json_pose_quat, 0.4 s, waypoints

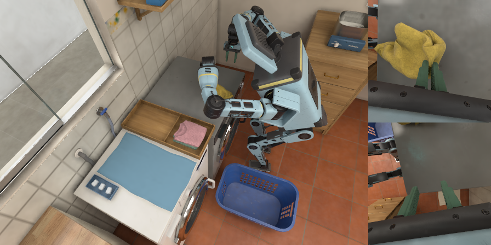R 381 -182 978, 1 20 -98, 100 -9 -1, 46. L 478 61 950, -1 -8 -100, 100 -5 -1, 8. Base. Camera 244 1070 2023, 24 -53 -82, -95 -28 -10
{"right": {"position": [0.381, -0.182, 0.978], "rotation": [0.073, -0.734, -0.672, -0.071], "gripper": 0.046}, "left": {"position": [0.478, 0.061, 0.950], "rotation": [0.024, 0.725, 0.688, -0.030], "gripper": 0.008}, "base": [0.000, 0.000, 0.000]}

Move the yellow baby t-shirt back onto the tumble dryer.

{"right": {"rotation": [0.073, -0.733, -0.672, -0.071]}, "left": {"position": [0.527, 0.057, 0.909], "rotation": [0.024, 0.725, 0.688, -0.026]}}
